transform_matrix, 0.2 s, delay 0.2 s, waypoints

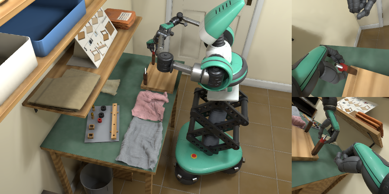R 478 -417 163, 31 41 -86, 53 68 51, 0, tips 35 65 102, 20 42 64, 5 40 64, -10 38 59, -22 37 55. L 502 -247 143, 1 0 -100, -70 71 -1, 24, tips 15 -27 124, 24 -65 125, 7 -66 125, -10 -43 56, -22 -42 51. Base. Camera 133 1469 1286, 18 -72 -67, -97 -25 0
right matrix: -0.792 0.527 0.308 0.478 0.610 0.679 0.409 -0.417 0.007 0.512 -0.859 0.163; gripper: 0.000; thumb: 0.035 0.065 0.102; index: 0.020 0.042 0.064; middle: 0.005 0.040 0.064; ring: -0.010 0.038 0.059; little: -0.022 0.037 0.055
left matrix: -0.713 -0.701 0.011 0.502 -0.701 0.713 0.001 -0.247 -0.009 -0.007 -1.000 0.143; gripper: 0.024; thumb: 0.015 -0.027 0.124; index: 0.024 -0.065 0.125; middle: 0.007 -0.066 0.125; ring: -0.010 -0.043 0.056; little: -0.022 -0.042 0.051
base: 0.000 0.000 0.000

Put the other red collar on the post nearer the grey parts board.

right matrix: -0.786 0.531 0.317 0.478 0.619 0.674 0.404 -0.417 0.001 0.514 -0.858 0.163; thumb: 0.035 0.065 0.103; middle: 0.005 0.040 0.065; ring: -0.009 0.037 0.059; little: -0.022 0.037 0.056
left matrix: -0.713 -0.701 0.012 0.502 -0.701 0.713 0.000 -0.247 -0.009 -0.008 -1.000 0.144; gripper: 0.043; thumb: 0.015 -0.019 0.124; index: 0.024 -0.076 0.125; middle: 0.007 -0.076 0.125; ring: -0.010 -0.041 0.063; little: -0.022 -0.041 0.054
